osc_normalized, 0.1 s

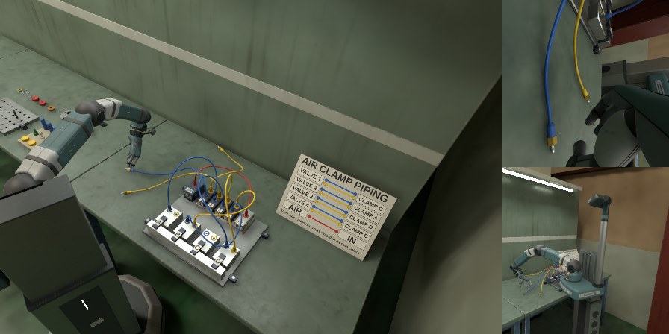R 351 -379 59, 17 50 -85, -95 33 0, 16, tips 17 25 106, 17 69 108, 6 43 74. Base. Camera -829 -119 1156, 54 -48 -70, -59 -80 9

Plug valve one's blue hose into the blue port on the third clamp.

[0.001, 0.000, -0.045, 0.000, 0.000, 0.000, 0.67, 0.000, 0.000, 0.000, 0.000, 0.000, 0.000, 0.000, 0.000, 0.000, 0.000, 0.000, 0.000]
